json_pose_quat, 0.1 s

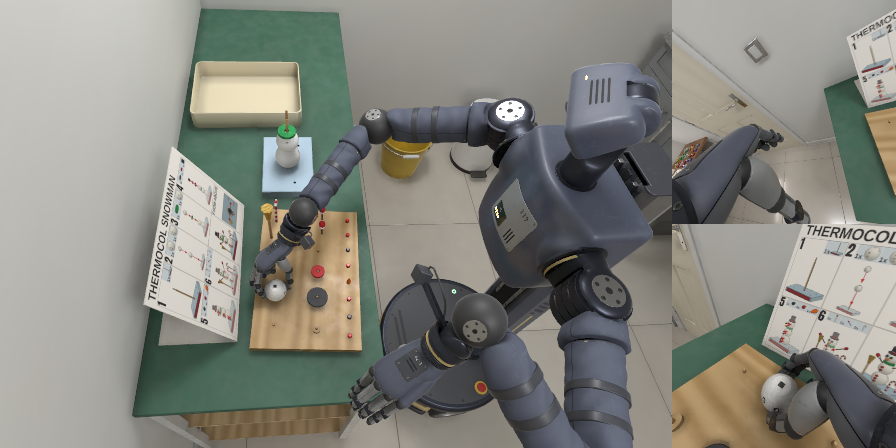R 647 -1 49, -10 48 -87, 98 19 0, 50, tips 15 14 124, 24 79 125, 6 79 125, -10 40 61, -21 40 55. L 462 316 349, 0 0 -100, -92 -38 0, 96, tips 15 12 123, 21 -106 124, 4 -106 125, -13 -107 122, -28 -104 102. Base. Camera 619 469 1090, -12 -53 -84, -99 11 7
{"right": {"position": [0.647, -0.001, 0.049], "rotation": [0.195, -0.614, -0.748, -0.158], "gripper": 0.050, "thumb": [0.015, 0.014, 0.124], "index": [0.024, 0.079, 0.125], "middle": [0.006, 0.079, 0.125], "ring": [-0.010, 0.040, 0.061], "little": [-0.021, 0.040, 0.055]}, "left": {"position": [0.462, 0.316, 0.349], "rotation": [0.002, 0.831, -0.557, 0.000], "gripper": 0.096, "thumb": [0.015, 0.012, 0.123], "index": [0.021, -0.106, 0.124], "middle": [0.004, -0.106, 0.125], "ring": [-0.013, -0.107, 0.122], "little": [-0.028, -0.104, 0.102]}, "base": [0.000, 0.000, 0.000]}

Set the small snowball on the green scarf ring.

{"right": {"position": [0.647, -0.002, 0.054], "gripper": 0.035, "thumb": [0.016, 0.028, 0.122], "index": [0.023, 0.072, 0.125], "middle": [0.006, 0.071, 0.123], "ring": [-0.010, 0.041, 0.059], "little": [-0.021, 0.039, 0.054]}}
